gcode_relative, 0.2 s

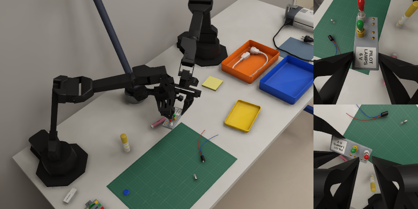R 336 -94 184, 2 2 -100, 67 -74 -1, 24. L 307 -21 124, 18 -57 -80, -96 -27 -2, 45. Camera 987 -656 1109, -56 44 -71, 70 71 -11

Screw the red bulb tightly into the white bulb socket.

T1 G91 G1 X-0.2 Y-0.4 Z-0.7 A0.0 B-0.1 C0.6 S24.4
T2 G91 G1 X0.0 Y0.0 Z0.0 A0.0 B0.0 C0.0 S34.9
